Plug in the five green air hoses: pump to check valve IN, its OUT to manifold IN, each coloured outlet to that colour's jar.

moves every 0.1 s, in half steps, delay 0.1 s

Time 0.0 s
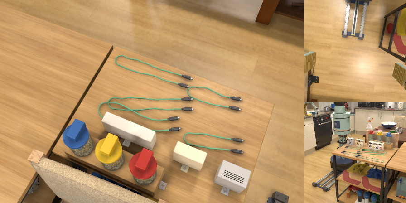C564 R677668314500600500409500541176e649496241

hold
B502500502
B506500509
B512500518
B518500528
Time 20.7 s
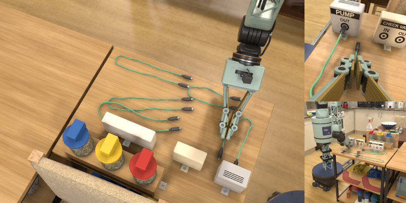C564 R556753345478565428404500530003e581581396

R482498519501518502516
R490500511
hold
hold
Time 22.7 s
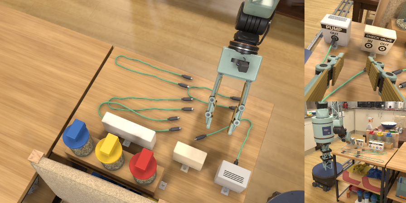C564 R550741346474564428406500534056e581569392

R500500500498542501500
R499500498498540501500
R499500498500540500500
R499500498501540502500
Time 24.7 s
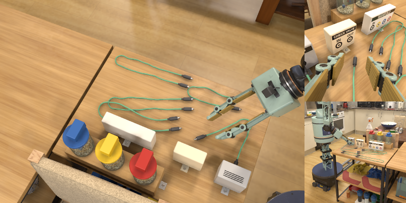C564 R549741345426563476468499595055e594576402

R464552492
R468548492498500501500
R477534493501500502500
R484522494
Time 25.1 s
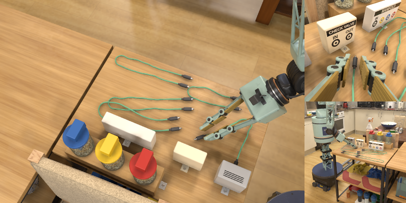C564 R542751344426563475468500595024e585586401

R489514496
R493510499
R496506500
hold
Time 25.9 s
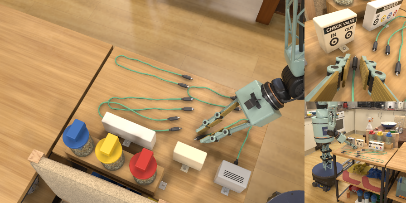C564 R539754343426563475468499595022e581591401

hold
hold
hold
hold
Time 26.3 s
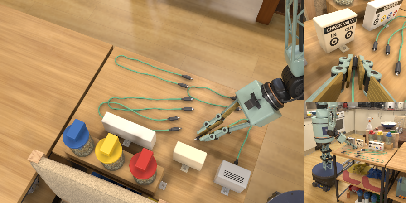C564 R539754343426563475468499595011e581591401

hold
R505478502500496500500
R508460503500490500500
R506464499499480498500
R498482496497470499500
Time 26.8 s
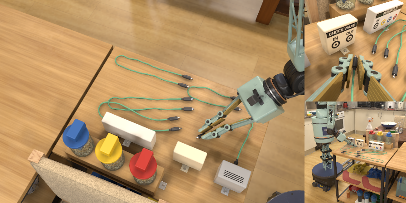C564 R541749343427563473464499593011e583586400

R495492498498464501500
R497494497500462500500
R495494498500464500500
R494494496500464500500
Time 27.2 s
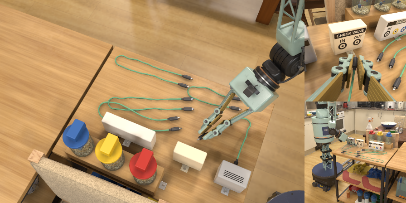C564 R540747342436562455442499581011e585578398

R496494495500464500500
R495494493502464499500
R495494493502464499500
R496494495502466499500
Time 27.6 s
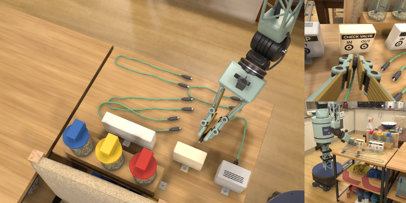C564 R539746341450563440423499563011e581575394

R498498495499468498500
R498500490499470498500
R494508481500478500500
R491514475500488500500
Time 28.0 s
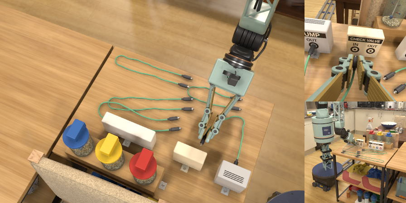C564 R538745339466563430410500544011e574574390

R492510482
R497502493501500502500
hold
hold
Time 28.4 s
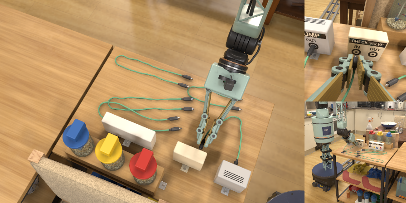C564 R537747336468563429409499541011e570576388

R498500496
R497502493499498498500
R493502490
R493500490
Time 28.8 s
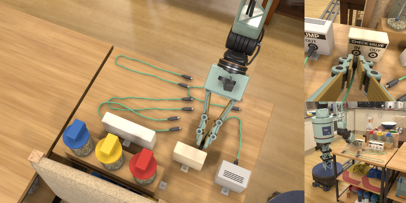C564 R537747335469563429409500540011e569576387

R495500489
R495500489
R494500487498500501500
R494500487
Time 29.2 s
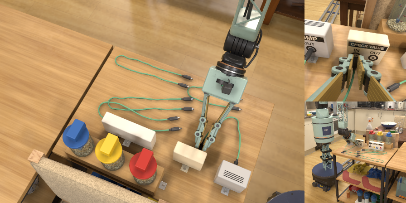C564 R535747333469563429409500540011e567576386

R494502485496500502500
R492502482495500502500
R491502480
R490504476495500502500
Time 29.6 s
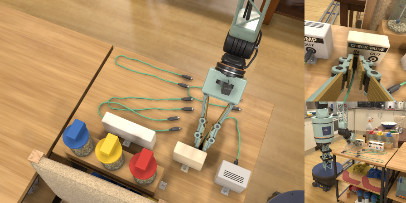C564 R535747332469562428408500540011e567577386

R488504473493500505500
R487504471
R487504471493500503500
R490504478
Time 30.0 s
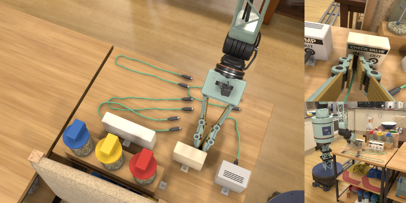C564 R535747331468562428408500540011e566577385

R494502485496500502500
R498500495500500500500
R501500502
R502500505500500500500
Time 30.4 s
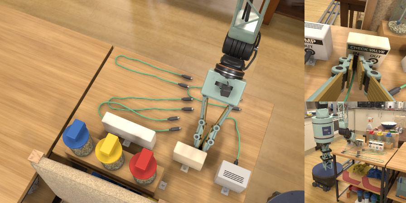C564 R534747331469563429408500540011e566576385

hold
hold
R500500500500500500500 B500500500
hold
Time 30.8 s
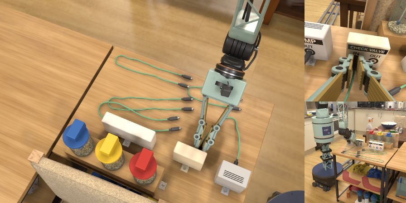C564 R535747331469562428408500540011e566577385

hold
hold
R500500500500500500511
hold
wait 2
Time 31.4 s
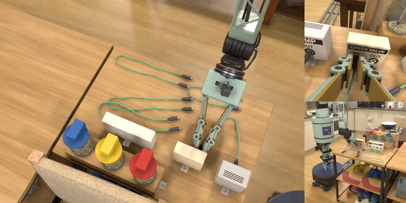C564 R535747331469563429408500540020e566577385

R501498502
R506484513
R513464529502500499534
R506450554502506499500
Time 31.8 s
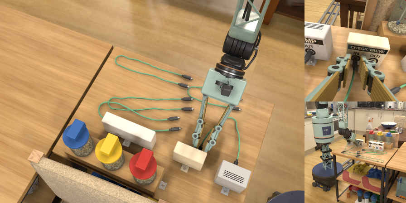C564 R535746332469563428408500540022e567576385

R493448573500514500500
R465462585498524501500
R442478587500532500500
R423494584500538500500
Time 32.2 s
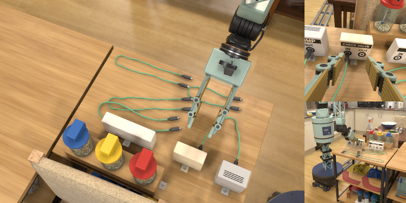C564 R533736346462563432413500549056e576566387

R417498580500542500500
R410502574501542502500
R405504568503544501500
R399508560503544501500
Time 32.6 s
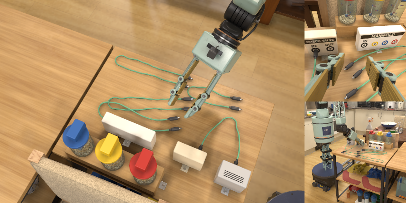C564 R517735363447564444428502570056e577567387

R397510554503544503500
R395512549503544503500
R393514545503544501500
R393514540504544500500
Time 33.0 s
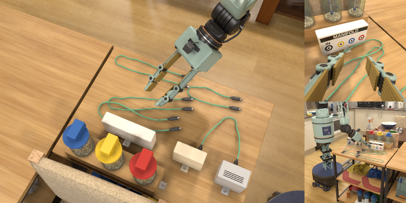C564 R496737374434564461451502587056e569568383

R398516536504542500500
R416512528503534503500
R439510520503526503500
R465506511503516501500
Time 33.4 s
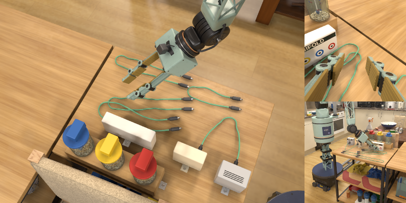C564 R475740382427565480475502597056e558571376

R486502502503508501500
hold
hold
R485522496503508501460
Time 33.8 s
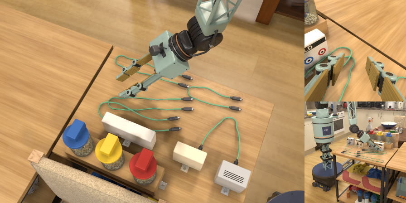C564 R471740383425565485481501598056e555572373

R470544491503512501460
R463556490503514501460
R466550493502512499460
R476536495502508499470
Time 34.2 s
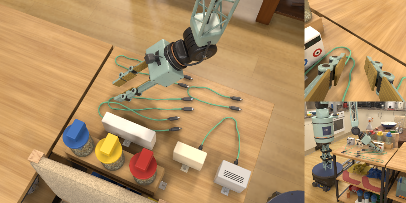C564 R466747382424564491487500599043e549578371

R481526495
R490514498
R494510501
R496506500
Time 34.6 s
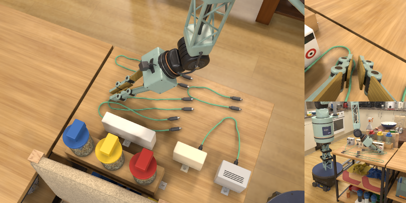C564 R462753381424564493491499600013e545583369

R497504499
hold
hold
hold
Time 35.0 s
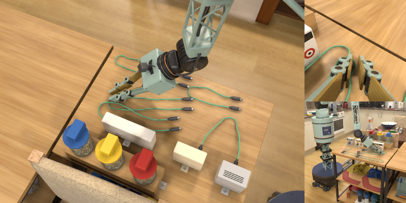C564 R461754381424565494491499600013e544584369

R500500500500500500487
hold
hold
hold
hold
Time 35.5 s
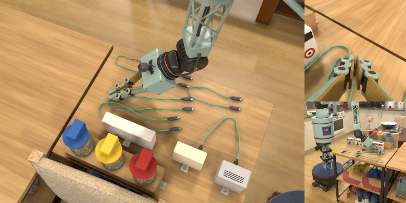C564 R461754381424565494491499600004e544584369

hold
hold
hold
R501496522500506500500
R501492548500512500500
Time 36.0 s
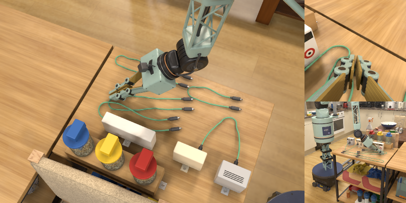C564 R461754382424565494491499600003e544584369

R504490573500516500500
R500492585500520500500
R487496591500526500500
R473498588502528499500
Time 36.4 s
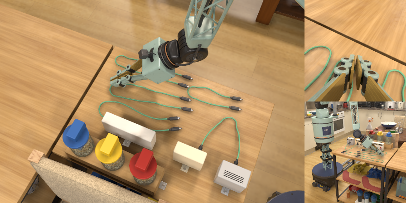C564 R462753397424564502503500600003e548584373

R457500582504528500500
R444500572504528500500
R435502561504526500500
R435502551504524498500
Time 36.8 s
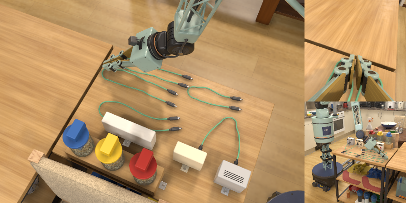C564 R452753414425564515520500598003e546587372

R447502539503520501500
R461500526503514501517
R479498511503508501500
hold
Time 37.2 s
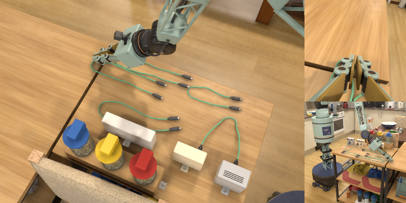C564 R442753421427565523531500595007e541591368

hold
R500498500501500502536
R501478497
R507458490501494502500
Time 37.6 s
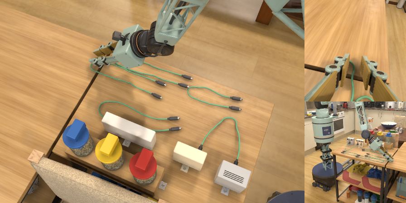C564 R442753421427564524531500595036e540591368

R516458471501482502500
R524478455501470502500
R529492441500464504500
R530492439498460505500
